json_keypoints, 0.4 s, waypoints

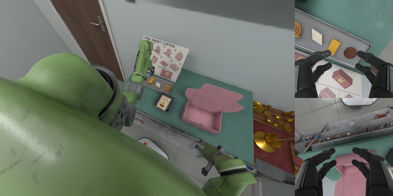R 304 -191 947, 37 0 -93, 0 100 0, 43, tips 19 -29 147, 18 30 147, -18 29 147, -18 -29 147. L 550 438 912, 4 2 -100, -58 81 -1, 62, tips 19 39 140, 18 -39 140, -18 -39 140, -18 39 140. Base. Camera 83 43 1553, 38 31 -87, 64 -77 0
{"right": {"points": [259.5, -191.2, 1057.9, 304.3, -222.0, 946.5, 304.3, -159.4, 946.8], "thumb": [18.5, -29.0, 146.7], "index": [18.4, 29.5, 147.0], "middle": [-18.4, 29.0, 146.7], "ring": [-18.4, -28.6, 146.6]}, "left": {"points": [545.2, 435.1, 1032.3, 526.4, 470.9, 912.1, 573.9, 404.2, 912.8], "thumb": [18.6, 39.0, 140.3], "index": [18.4, -38.8, 139.9], "middle": [-18.4, -39.2, 139.9], "ring": [-18.4, 38.8, 139.8]}, "base": [0.0, 0.0, 0.000]}

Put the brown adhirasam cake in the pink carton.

{"right": {"points": [259.3, -190.9, 1057.9, 304.2, -221.6, 946.5, 304.3, -159.2, 946.8], "index": [18.4, 29.2, 146.9], "middle": [-18.4, 29.7, 146.5], "ring": [-18.4, -28.7, 146.6]}, "left": {"points": [557.4, 482.7, 965.6, 530.1, 513.0, 845.6, 585.2, 452.4, 845.7], "thumb": [18.6, 38.5, 140.5], "index": [18.4, -38.6, 140.2], "middle": [-18.4, -39.1, 140.5], "ring": [-18.4, 39.1, 139.9]}, "base": [0.0, 0.1, 0.000]}
